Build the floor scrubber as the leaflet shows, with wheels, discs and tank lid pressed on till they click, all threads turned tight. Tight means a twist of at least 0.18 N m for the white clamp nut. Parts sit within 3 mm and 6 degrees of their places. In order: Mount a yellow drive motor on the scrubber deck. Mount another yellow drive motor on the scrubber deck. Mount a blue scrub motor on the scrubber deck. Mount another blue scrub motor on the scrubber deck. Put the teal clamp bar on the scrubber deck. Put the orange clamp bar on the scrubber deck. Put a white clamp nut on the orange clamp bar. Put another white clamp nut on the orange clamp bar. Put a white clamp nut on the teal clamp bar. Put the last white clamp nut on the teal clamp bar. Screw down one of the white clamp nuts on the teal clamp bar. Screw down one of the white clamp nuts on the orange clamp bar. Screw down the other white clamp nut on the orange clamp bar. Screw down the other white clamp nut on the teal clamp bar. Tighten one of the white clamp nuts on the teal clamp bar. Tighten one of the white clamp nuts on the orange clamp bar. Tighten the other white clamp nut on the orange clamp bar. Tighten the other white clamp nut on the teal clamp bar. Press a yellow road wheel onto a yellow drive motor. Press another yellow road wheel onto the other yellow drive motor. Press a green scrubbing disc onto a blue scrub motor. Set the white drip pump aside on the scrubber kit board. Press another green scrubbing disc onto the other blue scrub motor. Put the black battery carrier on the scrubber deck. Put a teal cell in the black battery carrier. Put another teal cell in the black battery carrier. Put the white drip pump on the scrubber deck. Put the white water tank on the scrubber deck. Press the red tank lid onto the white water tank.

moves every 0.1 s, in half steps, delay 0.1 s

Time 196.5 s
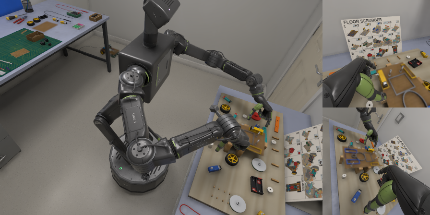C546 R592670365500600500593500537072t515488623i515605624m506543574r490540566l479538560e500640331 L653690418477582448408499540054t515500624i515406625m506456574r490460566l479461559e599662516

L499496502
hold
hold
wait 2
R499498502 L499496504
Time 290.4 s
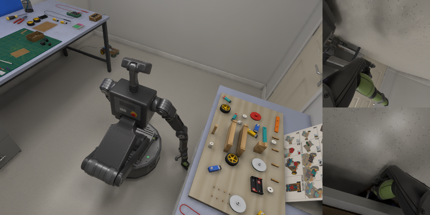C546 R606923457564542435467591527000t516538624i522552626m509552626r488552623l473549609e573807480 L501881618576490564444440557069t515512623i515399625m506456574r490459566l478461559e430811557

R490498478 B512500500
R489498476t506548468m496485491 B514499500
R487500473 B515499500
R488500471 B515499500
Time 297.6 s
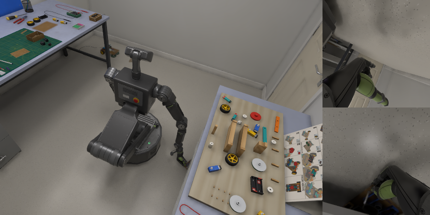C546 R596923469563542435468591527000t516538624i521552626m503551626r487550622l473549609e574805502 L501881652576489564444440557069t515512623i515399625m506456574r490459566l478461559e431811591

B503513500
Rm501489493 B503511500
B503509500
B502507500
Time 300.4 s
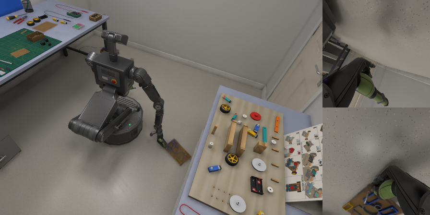C546 R549923517564542435467591526000t516538624i521552626m505551625r487550622l473549609e526805550 L453881699576489564443440557069t515512623i515399625m506456574r490459566l478461559e383811638

R500498500
hold
hold
R501488511497498495500
R502476521493494488500
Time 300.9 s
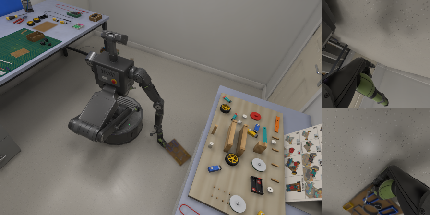C546 R549923517564541435468591526000t516538624i521552626m505551625r487550622l473549609e526805550 L453881699576489564443440557069t515512623i515399625m506456574r490459566l478461559e383811638

R503472526492492485500
R505472525490492484500
R505472525490494484500
R504472522490494484500t503549467i495462475m500489494
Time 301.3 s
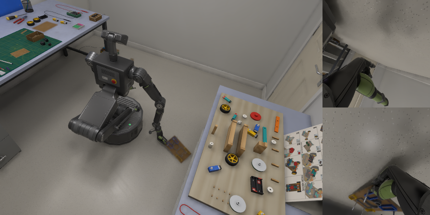C546 R550917523571530436476595518000t516537624i521551626m505551625r487549622l473549609e529804552 L453881699576489564443440557069t515512623i515399625m506456574r490459566l478461559e383811638

R506470523490494484500
R506470521491494487500t504550466m501491495
R508468521491494487500m502494497r502492496
R507468519491496487500
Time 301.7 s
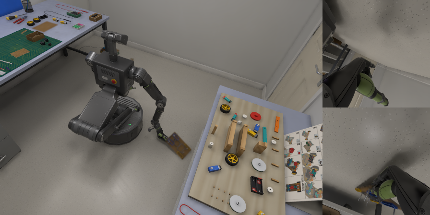C546 R551911528576519438485598511000t515536625i521550626m503550625r487548621l473549609e531803555 L453881699576489564443440557069t515512623i515399625m506456574r490459566l478461559e383811638

R507468519491496487500m501492496
R507468519491494489500r501493497
R505468516493494489500
R505466516495496490500
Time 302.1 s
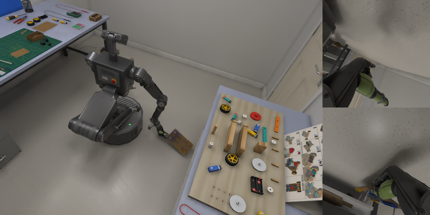C546 R553904532580509441493600505000t515536625i521550626m503550625r488549621l473549609e533801557 L453881699576489564443440557069t515512623i515399625m506456574r490459566l478461559e383811638

R505466516495496490500
R507466517493494489500m502493497r502492496
R505466516492494491500e510492516
R505466516494496492500
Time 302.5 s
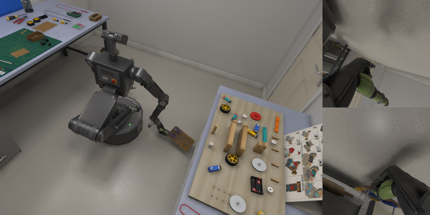C546 R555897535583502444499600501000t515536625i521550625m503551625r488549622l473549609e536799558 L453881699576490564443440557069t515512623i515399625m506456574r490459566l478461559e383811638

R505466516494496492500m501491495r501493497
R506468514494496492500
R503478509
R501490504499498496500
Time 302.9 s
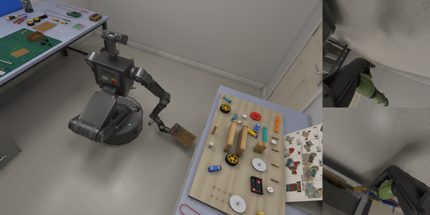C546 R556890539584496446503600498000t515536625i521550625m504550625r488549622l473549609e539796560 L453881699576490564443440557069t515512623i515399625m506456574r490459566l478461559e383811639

hold
Rt505552465r502492496
hold
hold
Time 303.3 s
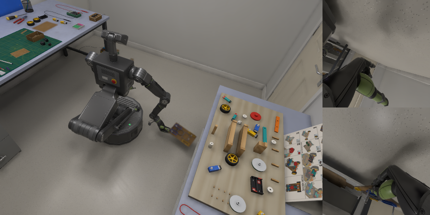C546 R556890539585495447504600498000t515536625i521550625m504550625r488549622l473549609e539795560 L453881699576490564443440557069t515512623i515399625m506456574r490459566l478461559e383811639

R499498498m501492496r500494497
R499498498499500498500
hold
Rm500491495r502491496
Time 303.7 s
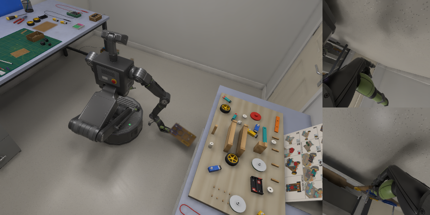C546 R556890539585495447505600498000t515536625i521550625m504551625r487550622l473549609e539796560 L453881699576490564443440557069t515512623i515399625m506456574r490459566l478461559e383811639

hold
hold
Rm502493497r501493497 B502500500
B509500500
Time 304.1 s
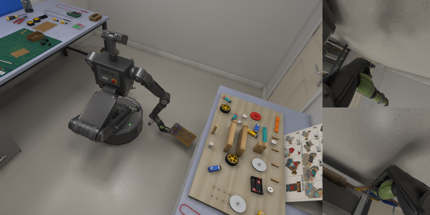C546 R556890539584495447505600497000t515536625i521550625m503550625r488549622l473549609e539796560 L453881699576489564443440557069t515512623i515399625m506456574r490459566l478461559e383811639

B519500500
Rm501491495r501492496 B529500500
B538500500
B546500500
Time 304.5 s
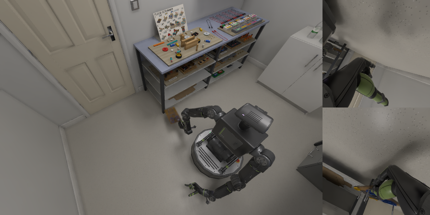C556 R544888449459495591498600505000t515536625i521550625m505551625r487550622l473549609e548795423 L542880259401490488516440421069t515512623i515399625m506456574r490459566l478461559e635810272

B553500500
Rm499490495r502491496 B559500500
B564500500
Rm500491496 B566500500
